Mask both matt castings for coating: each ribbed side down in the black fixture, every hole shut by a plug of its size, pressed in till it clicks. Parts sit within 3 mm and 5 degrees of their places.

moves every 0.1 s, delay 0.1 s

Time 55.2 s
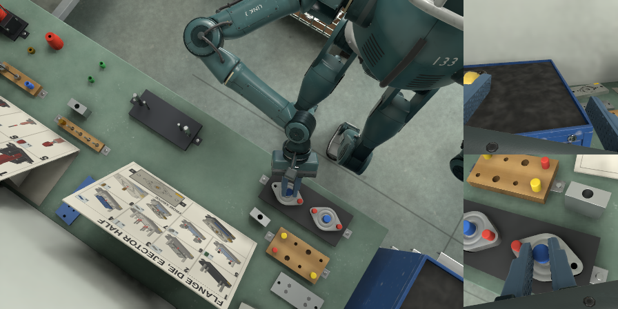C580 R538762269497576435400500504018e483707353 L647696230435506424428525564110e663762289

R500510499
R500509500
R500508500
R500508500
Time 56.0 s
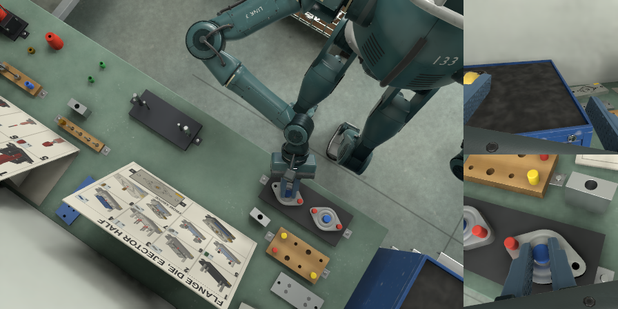C580 R538767268497575434400499504018e484710353 L647695230435506424428525564110e663762289

R500504500501500499515
R500501500501500499514
R501500500
hold
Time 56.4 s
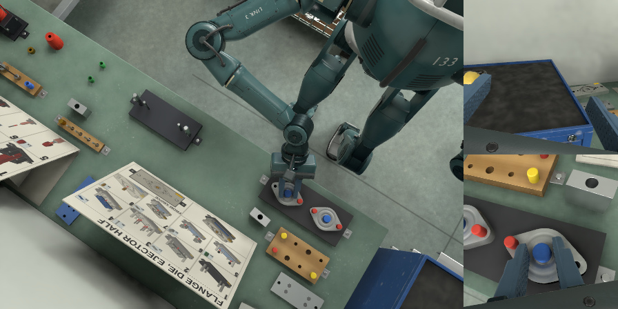C580 R538767268497576435400500505032e484711353 L647696230435506424428525564110e663763289

hold
R500498500
R500491500
R499485497500500500493e498489498
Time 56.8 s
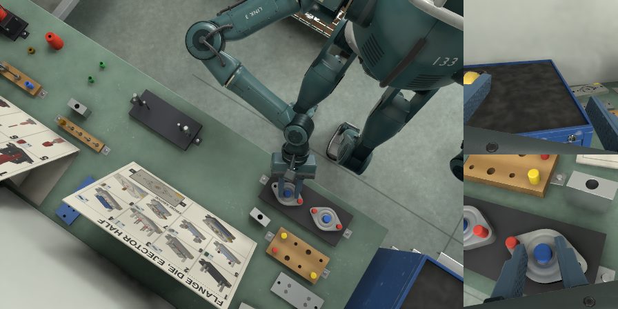C580 R538767268497576435400500504032e484710353 L647696230435506424428525564110e663762289

R495485482e502487489
R491490466e507490481
R488497454501501500500e512494474
R486501448e516496470
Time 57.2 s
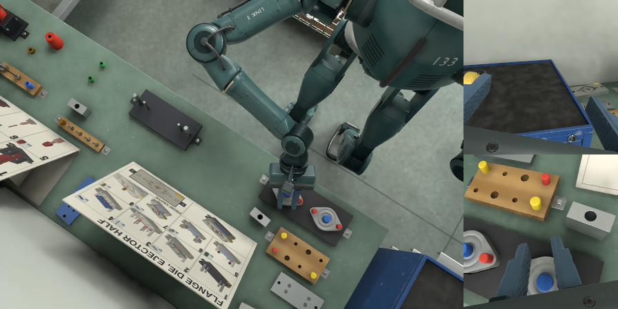C580 R536762261497576435400500504025e485706348 L647696230435506424428525564110e663762289

R486502449500501500500e517499472
R487501454e517500475
R491501465e515501480
R494501477499501500500e511501486
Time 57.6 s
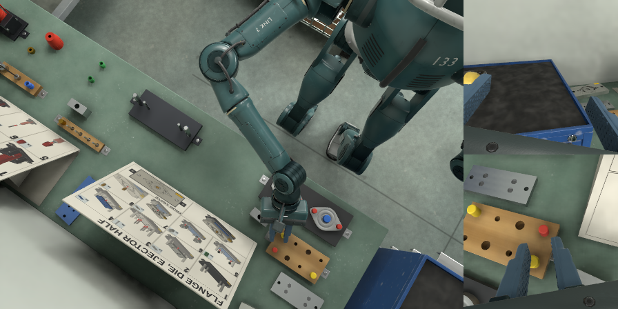C580 R530763237496577436400500506025e492705336 L647696230435506424428525564110e663762289

R497501489
hold
R500500500500500500500
hold
hold
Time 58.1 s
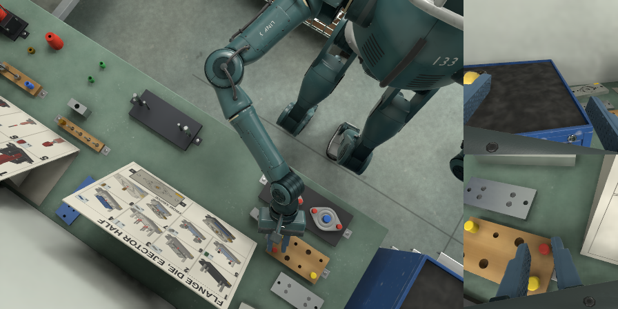C580 R529763233496576436400500507025e495705333 L647696230435506424428525564110e663762289

R499506496
R499512493
R499514494
R499512496
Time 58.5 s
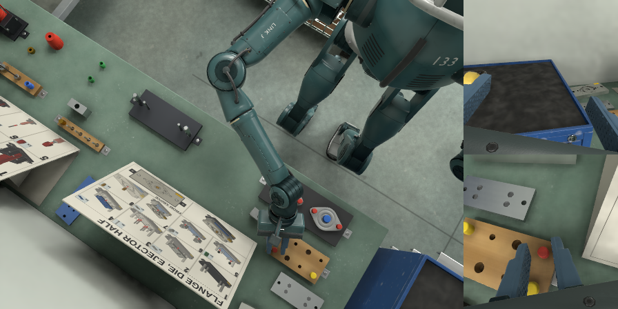C580 R529766231496576436400500507025e496706332 L647696230435506424428525564110e663762289

R500509498
R500506500
hold
R500501500
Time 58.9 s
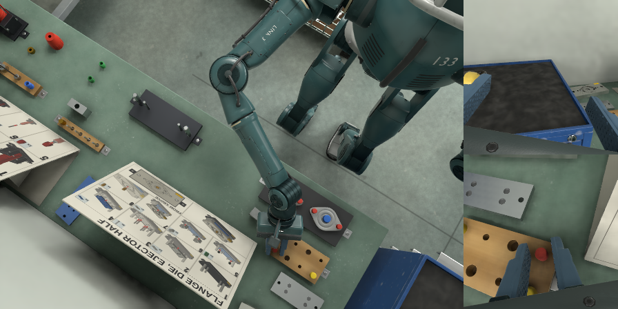C580 R529770230496576436400500507025e498709331 L647696230435506424428525564110e663762289

hold
R500500500500500500475
R500500500
hold
hold
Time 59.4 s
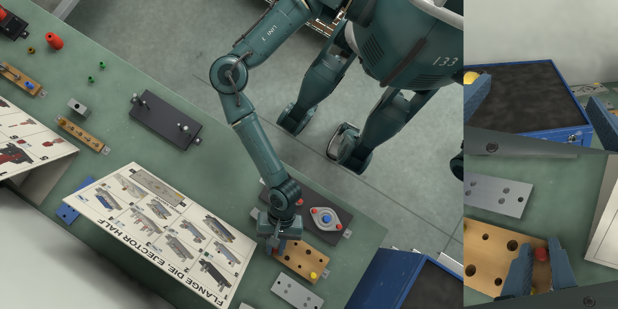C580 R529770230496576436400500507015e498709331 L647696230435506424428525564110e663762289

hold
hold
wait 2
R500491500
R500483501
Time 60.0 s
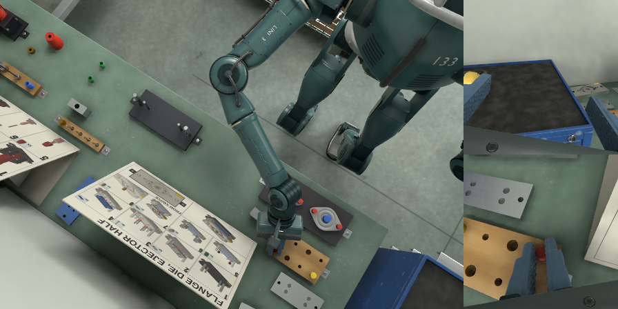C580 R529770230496576436400500507012e498709331 L647696230435506424428525564110e663762289

R500478507
R501479516
R501488532500501500500e482490520
R501498546501502500500
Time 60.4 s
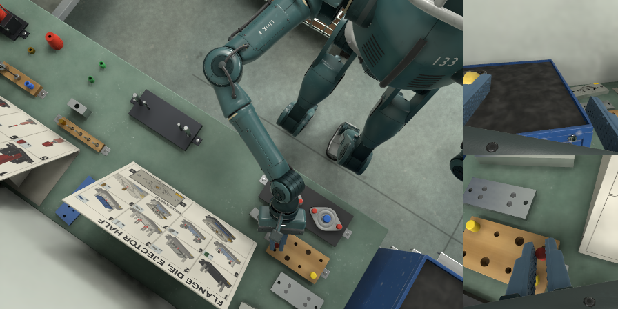C580 R529760235496576435400500507012e494705334 L647696230435506424428525564110e663762289

R501503555501502500500
R501503558501502500500
R502503555500502500500
R502503550500502500500e486501533
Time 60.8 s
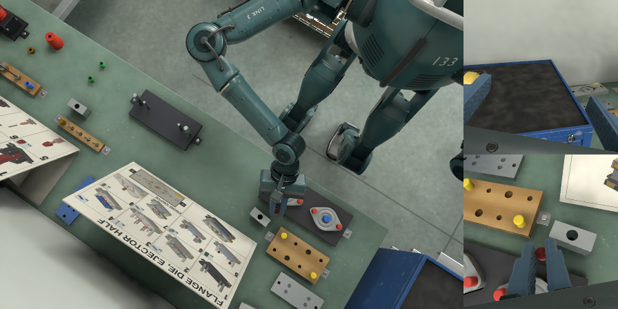C580 R529761259493576436400500510012e485704348 L647696230435506424428525564110e663762289

R501503538501502500500
R500502524
R500502513
hold
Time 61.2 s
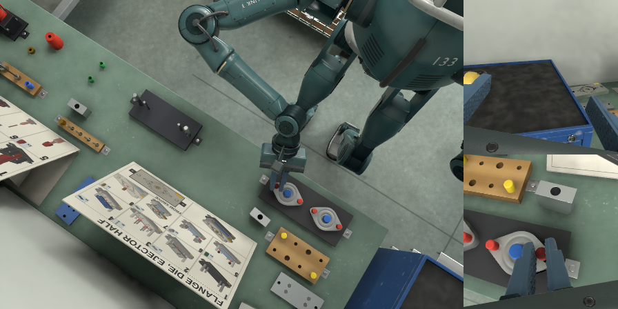C580 R530761273492577436401500512012e481705359 L647696230435506424428525564110e663762289

hold
hold
hold
R500505499
R500510499
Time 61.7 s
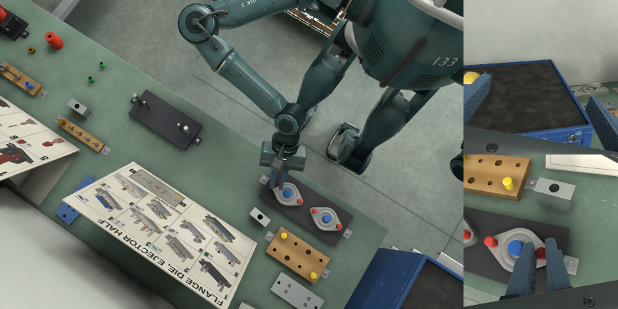C580 R530761274492577436401500512012e480705360 L647696230435506424428525564110e663762289

R500511499
R500509500
R500508500
R500507500
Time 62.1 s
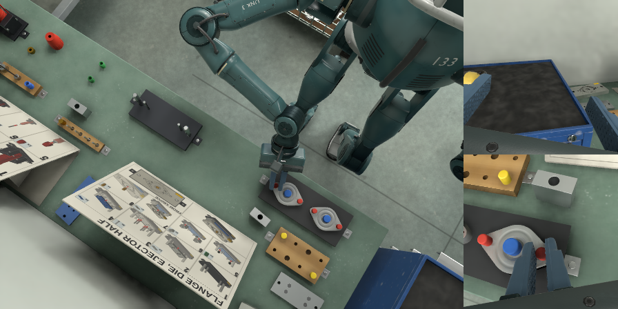C580 R530766273492577436401500512012e481708360 L647696230435506424428525564110e663762289

R500507500
R500507500
hold
hold
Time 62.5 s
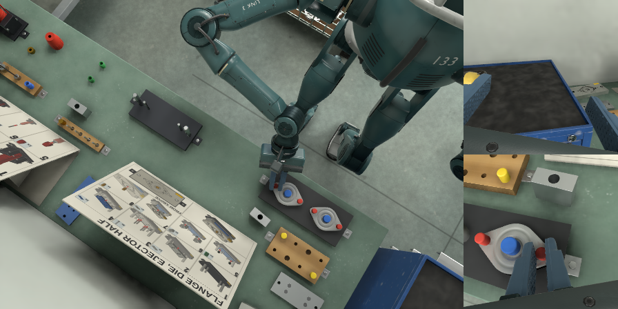C580 R530767273492576436401499512012e481709360 L647695230435506424428525564110e663762289

R500504500501500499514
R500501500
hold
R500496500
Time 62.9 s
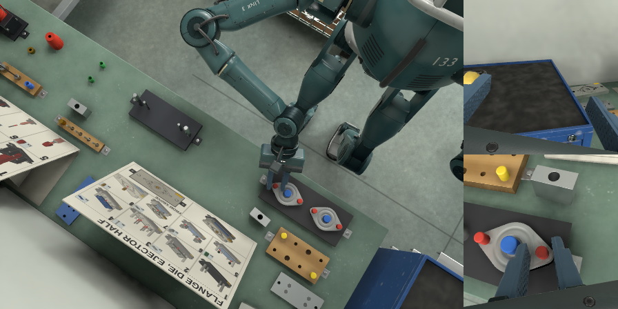C580 R530767273492577436401500512026e481709360 L647696230435506424428525564110e663763289

R500489500e498491500
R500479502500500500540e497486501
R502467510499500500540e495481507
R504457520498500501540
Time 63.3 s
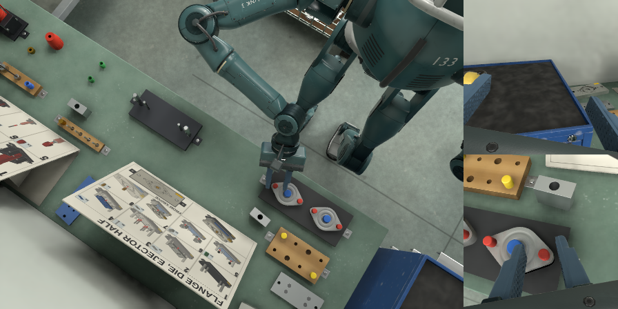C580 R530761274492576436401500512039e480706360 L647696230435506424428525564110e663762289

R504457530497500501500
R505461534496500500500
R504470529497500500500
R503480520498500500500
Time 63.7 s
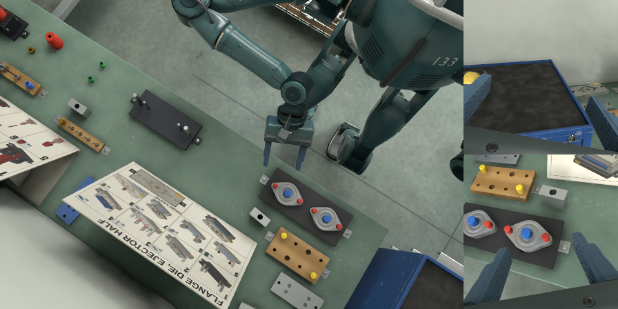C580 R532743287492573432401500512075e477698369 L647696230435506424428525564110e663762289

R501490509
hold
R500500500
hold
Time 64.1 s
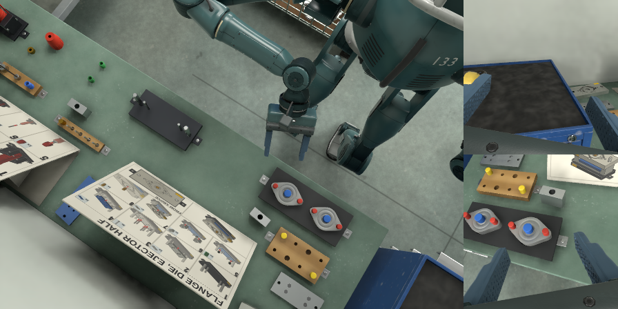C580 R532739290492572431401500512075e477696374 L647696230435506424428525564110e663762289

hold
hold
hold
hold
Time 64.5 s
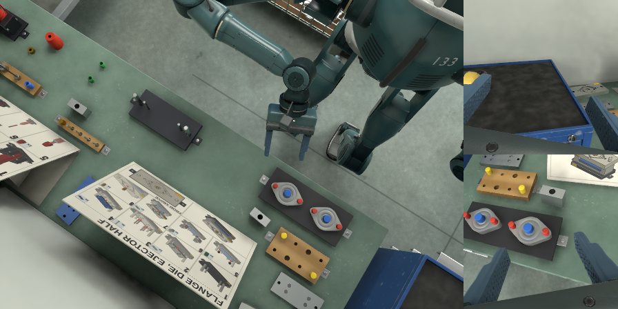C580 R532739290492572431401500512075e477696374 L647696230435506424428525564110e663762289

hold
hold
hold
hold
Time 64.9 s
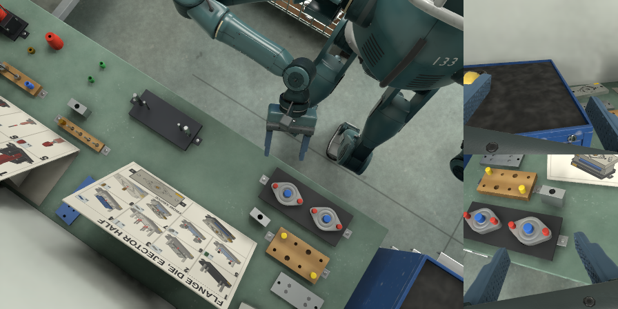C580 R532739290492572431401500512075e477696374 L647696230435506424428525564110e663762289

done
